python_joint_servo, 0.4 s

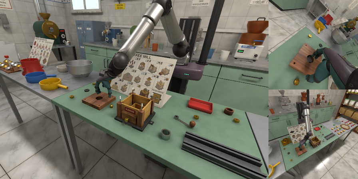R joints 20 50 -1 86 -53 44 109, 555 -292 67, 0 0 -100, 0 -100 0, 68, tips 15 5 124, 24 89 126, 6 89 125, -10 40 66, -21 39 60. Torso joints 666. Base. Camera 1019 174 419, -78 -44 -45, -51 86 4
arm.servo_j([0.345, 0.869, -0.018, 1.503, -0.927, 0.760, 1.907])
arm.gripper.move(0.068)
arm.move_thumb(0.015, 0.005, 0.124)
arm.move_index(0.024, 0.089, 0.126)
arm.move_middle(0.006, 0.089, 0.125)
arm.move_ring(-0.010, 0.040, 0.066)
arm.move_little(-0.021, 0.039, 0.060)
torso.move(0.666)
base.move(0.000, 0.000, 0.000)

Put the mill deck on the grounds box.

arm.servo_j([0.340, 0.876, -0.025, 1.504, -0.934, 0.751, 1.919])
arm.move_thumb(0.015, 0.006, 0.124)
arm.move_index(0.024, 0.088, 0.126)
